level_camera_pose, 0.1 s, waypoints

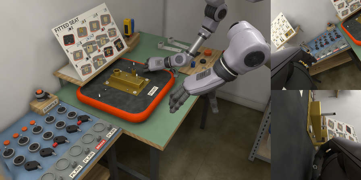R 45 830 1246, -45 62 64, -89 -25 -39, 0, tips 15 35 108, 22 57 110, 5 44 72, -11 40 64, -27 37 58. L 155 493 542, -2 100 -8, 97 0 -25, 96, tips 15 12 123, 26 -105 124, 5 -106 125, -16 -106 122, -40 -102 103. Base. Camera 893, -2 62 79, 100 3 0
R511707561455562564411475461000t500500500i500500500m500500500r500500500l500500500 L539623385498600492597500475096t500500500i500500500m500500500r500500500l500500500 B500500500

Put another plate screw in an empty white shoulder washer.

R511703561455562564411475461001t500501499i500499500r500500501l500500501
